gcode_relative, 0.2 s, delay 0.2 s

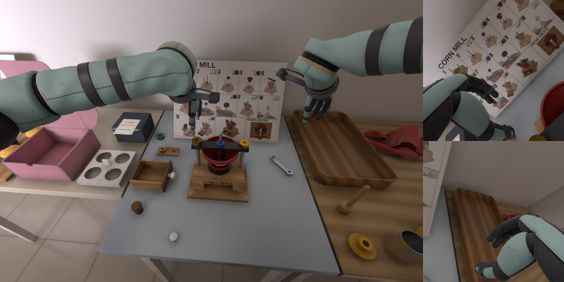R 601 -277 201, 0 0 -100, 54 -84 0, 34, tips 13 16 104, 20 63 105, 5 63 105. L 593 53 201, -1 0 -100, -100 9 1, 49, tips 12 -8 105, 20 -70 105, 5 -70 105. Base. Camera 181 1 502, 73 1 -68, 1 -100 0

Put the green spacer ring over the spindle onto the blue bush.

T1 G91 G1 X-0.3 Y0.1 Z0.2
T2 G91 G1 X26.9 Y31.4 Z-24.6 A0.0 B0.0 C0.0 S49.8
